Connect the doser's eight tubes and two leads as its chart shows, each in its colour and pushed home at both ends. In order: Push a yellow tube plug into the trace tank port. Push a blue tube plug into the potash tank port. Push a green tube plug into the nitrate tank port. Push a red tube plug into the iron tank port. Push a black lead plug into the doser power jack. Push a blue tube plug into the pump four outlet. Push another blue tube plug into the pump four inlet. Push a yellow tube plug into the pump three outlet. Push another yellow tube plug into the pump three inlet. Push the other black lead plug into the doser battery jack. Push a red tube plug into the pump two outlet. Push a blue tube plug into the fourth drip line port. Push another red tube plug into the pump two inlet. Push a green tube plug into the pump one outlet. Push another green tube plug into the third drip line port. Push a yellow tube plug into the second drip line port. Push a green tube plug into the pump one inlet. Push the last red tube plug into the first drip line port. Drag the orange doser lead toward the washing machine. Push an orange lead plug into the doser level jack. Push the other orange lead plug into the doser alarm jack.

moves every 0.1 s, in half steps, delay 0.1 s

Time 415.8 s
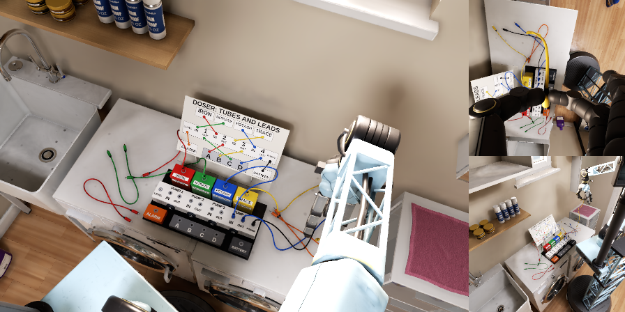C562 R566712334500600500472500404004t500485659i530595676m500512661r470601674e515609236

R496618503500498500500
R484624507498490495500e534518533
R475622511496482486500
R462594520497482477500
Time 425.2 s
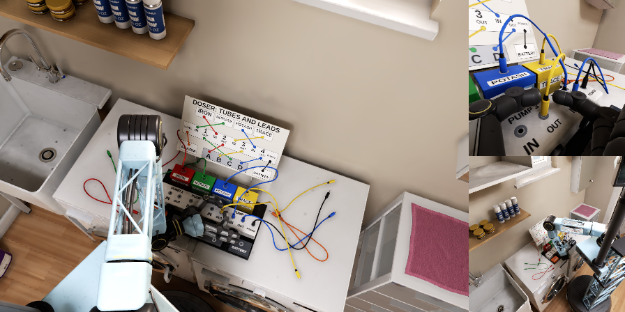C562 R504829369590509543543497410015t500480658i530624657m500518660r470625657e444714380

hold
Rt500502500m500497500
Rt500505500m500495500
Rm500495500
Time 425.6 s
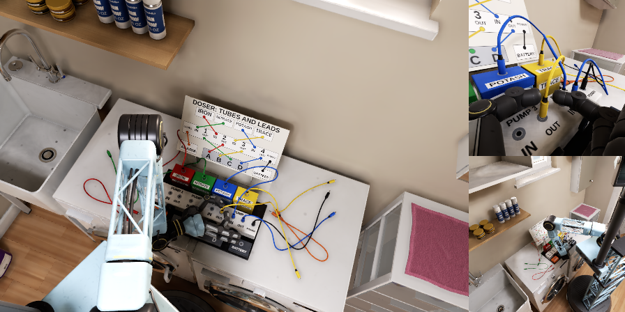C562 R504828369590509543543497410015t500480658i530624657m500518660r470625657e444714380

Rt500504500m500495500
Rt500498500m500495500
Rm500495500
Rt500502498i500499501m500496497r500498501
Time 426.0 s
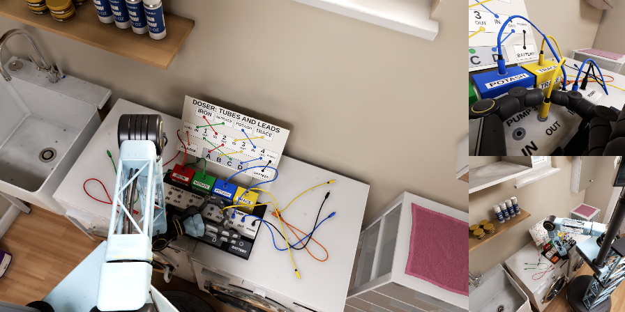C562 R504828369590509543543497410005t500483658i530624657m500512661r470625657e444714380

Rt500508496i500493506m500491493r500494506
Rt500512494m500486490r500493506
Rt500512495i500492506m500484490r500492506
Rt500511495i500492506m500483490r500492506
